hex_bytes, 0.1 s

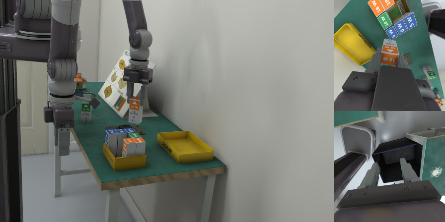R -253 422 892, 0 100 1, 42 1 -91, 56. L -74 365 1214, 1 100 1, -95 1 30, 41. Base. Camera 1367, 3 31 95, 99 -10 0

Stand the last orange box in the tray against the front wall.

80080080080080080066A9557B58087FD80AA3E985800800800
